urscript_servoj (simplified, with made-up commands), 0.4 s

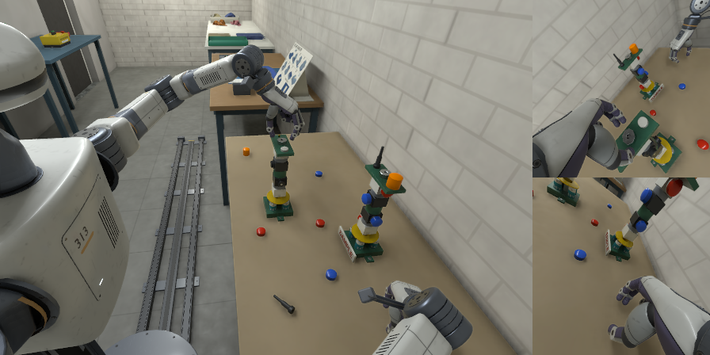R joints 74 23 -75 55 94 -57 -36, 704 -99 48, 0 0 -100, 50 86 0, 44, tips 15 17 124, 24 76 125, 6 76 126, -10 40 66, -22 39 60. L joints 100 73 -75 105 90 -77 15, 533 351 296, 1 -1 -100, -95 32 -1, 45, tips 15 -16 124, 24 -76 125, 7 -77 125, -10 -40 66, -21 -39 59. Torso joints 577. Base. Camera 354 -366 669, 15 80 -59, 99 -16 3
right: servoj([1.2986, 0.4034, -1.3150, 0.9579, 1.6456, -0.9976, -0.6283])
right: rq_move(138)
right: set_thumb([0.015, 0.017, 0.124])
right: set_index([0.024, 0.076, 0.125])
right: set_middle([0.006, 0.076, 0.126])
right: set_ring([-0.010, 0.040, 0.066])
right: set_little([-0.022, 0.039, 0.060])
left: servoj([1.7394, 1.2804, -1.3012, 1.8289, 1.5747, -1.3391, 0.2548])
left: rq_move(136)
left: set_thumb([0.015, -0.016, 0.124])
left: set_index([0.024, -0.076, 0.125])
left: set_middle([0.007, -0.077, 0.125])
left: set_ring([-0.010, -0.040, 0.066])
left: set_little([-0.021, -0.039, 0.059])
set_torso([0.577])
set_base([0.000, 0.000, 0.0000])

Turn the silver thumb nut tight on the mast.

right: servoj([1.2995, 0.4027, -1.3153, 0.9571, 1.6452, -0.9984, -0.6278])
right: rq_move(139)
right: set_little([-0.021, 0.039, 0.060])
left: servoj([1.8019, 1.2496, -1.3626, 1.9124, 1.3691, -1.4494, 0.6917])
left: rq_move(151)
left: set_thumb([0.015, -0.022, 0.124])
left: set_index([0.024, -0.072, 0.125])
left: set_middle([0.007, -0.072, 0.125])
left: set_ring([-0.010, -0.040, 0.065])
set_base([0.000, 0.000, 0.0003])
